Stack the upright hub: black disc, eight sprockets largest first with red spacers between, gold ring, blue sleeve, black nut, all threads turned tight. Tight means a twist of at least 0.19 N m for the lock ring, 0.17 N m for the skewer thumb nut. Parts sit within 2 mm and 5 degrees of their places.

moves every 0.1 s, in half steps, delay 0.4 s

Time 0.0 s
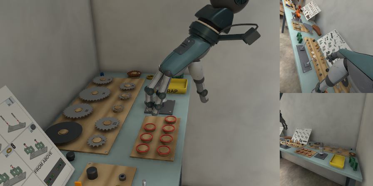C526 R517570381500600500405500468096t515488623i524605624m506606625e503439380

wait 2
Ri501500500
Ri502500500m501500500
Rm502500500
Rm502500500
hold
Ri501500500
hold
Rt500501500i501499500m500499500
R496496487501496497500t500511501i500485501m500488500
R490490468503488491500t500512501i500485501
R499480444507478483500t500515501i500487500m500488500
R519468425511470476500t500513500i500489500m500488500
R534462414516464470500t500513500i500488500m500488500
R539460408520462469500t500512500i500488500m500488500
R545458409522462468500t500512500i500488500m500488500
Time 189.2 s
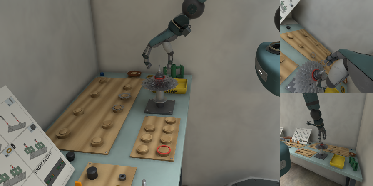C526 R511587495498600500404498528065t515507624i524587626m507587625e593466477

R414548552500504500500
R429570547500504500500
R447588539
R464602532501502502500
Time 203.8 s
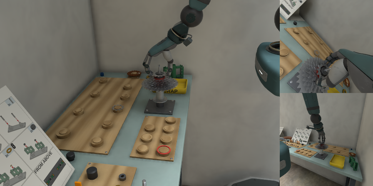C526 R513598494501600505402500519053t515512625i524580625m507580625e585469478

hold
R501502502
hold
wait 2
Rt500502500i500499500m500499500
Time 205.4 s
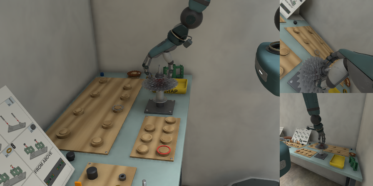C526 R513599494501600505402500519063t515507625i524585625m507586625e584470479

R500486500
hold
hold
R499502477500494500500t500504500i500496501m500495500
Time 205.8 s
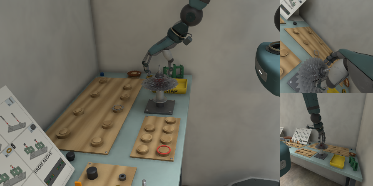C526 R513596494501600505402500519064t515507625i524585625m507586625e586469478

R499502450500488500500
R498506425498482501500t500504500i500496500
R499510408498478501500i499499500m500499500
R498514398498476501500t500508499i499496499m500496499
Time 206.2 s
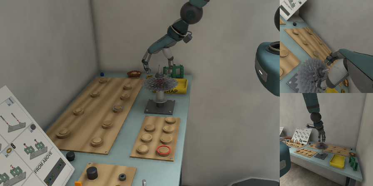C526 R513595493501600505402500519063t515507625i524585625m507586625e587468478

R497518394496476501500t500502500i500499500m500499500
R496524392496476501500i500501500m500501500
R496528392498476501500t500497500i500502500
R497536394497476499500i500501500m500501500
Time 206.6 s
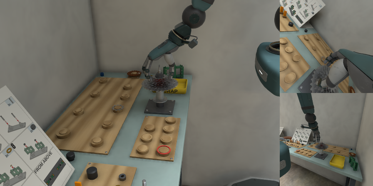C526 R512597478500600504400500505055t515511625i524581626m507581625e586468474

R498542398498478501500
R499552402496478501500
R498558404496480501500
R499562408496482501500
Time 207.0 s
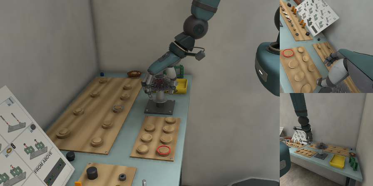C526 R511602456499600503401500487053t515513624i524581625m507581625e581470467

R499564410498482501500
R500562418498484501500
R500556431498488501500
R501548456498492501500
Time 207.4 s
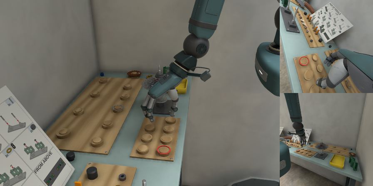C526 R511613437499600501404499472054t515512624i524581625m507581625e570477458

R502538479
R502522493
hold
hold
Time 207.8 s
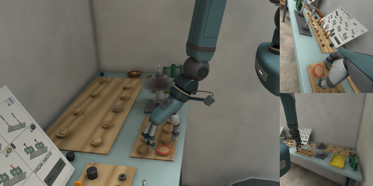C526 R510626422499600500408499462054t515512624i524581625m507581625e561488447

hold
R498498501
R497498499
hold
R500498500
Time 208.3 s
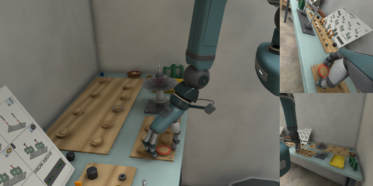C526 R511630420499600499408499461054t515512624i524581625m507581625e558492444

hold
hold
Rt500506500i500495500m500495500
hold
Ri500495500m500495500
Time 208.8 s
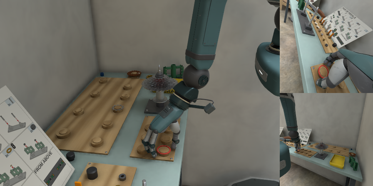C526 R510629420499600499408499461054t515512624i524581625m507581625e558492444

Rt500504500i500495500m500495500
Rt500504500i500495500m500495500
hold
Ri500499500m500499500
Rt500506499i500498499m500498499
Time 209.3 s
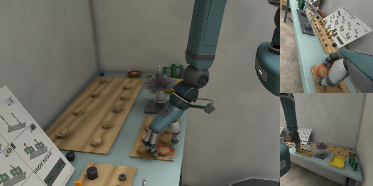C526 R510629420499600499408499461044t515517624i524576625m507576625e558492444

Rt500510498i500496499m500496499
hold
Rt501510499i499495500m500494499
R500496500
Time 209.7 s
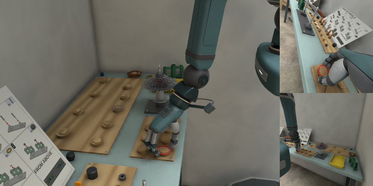C526 R510629420499600499408499461038t515519624i524573625m507573625e558492444

R500488500
R500470506500502500500t501508499m500496499
R501450516500504500500t500506499i500497499m500497499
R502428535500508500500t500504499i500498499m500498499
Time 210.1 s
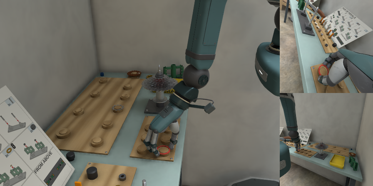C526 R510629420499600499408499461036t515521624i524572625m507573625e558492444

R501414552500512500500t500503499
R503408562500514500500t500502500i500499500m500499500
R501408565502514499500t500504499m500498500
R502408566501514497500t501508499i500497500m500497500
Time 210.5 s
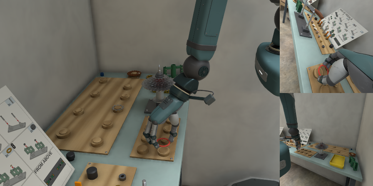C526 R510619424498600499407498464037t515520625i524572625m507572625e565484449

R500408569501516497500m500496499
R502412575500518500500i499496499
R500416582500520500500t500506499
R501426590502522499500t500505499i499497499m500497499
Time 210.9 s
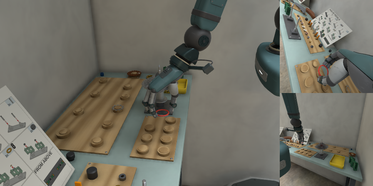C526 R511602435498600499404498472037t515520624i524572625m507573625e576474457

R501438596501524497500
R502458606501526497500
R502482615502528499500t500507499i500497500m500497499
R503510616502530499500t500508499m500496499
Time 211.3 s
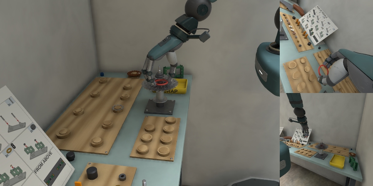C526 R511583450498600499401498486036t516521624i524572625m507572625e595465466

R502532615502530499500i500496500
R501544611502528499500
R502552602502524499500t500507499i499497499
R502562568502516499500t501506499m500497499
